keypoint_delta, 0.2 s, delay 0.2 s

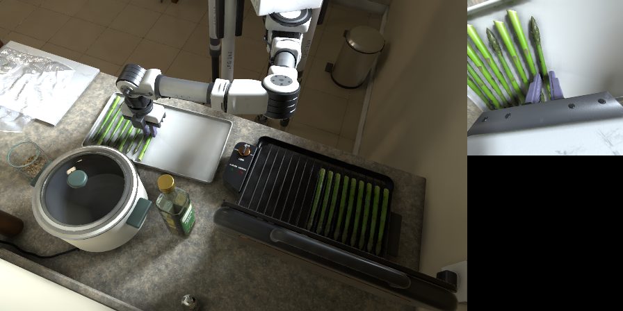R -233 820 543, -1 100 -1, 96 0 -27, 16. Base. Camera 1756, 3 87 49, 100 -3 0

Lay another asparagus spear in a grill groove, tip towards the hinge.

R503503499 B500500500
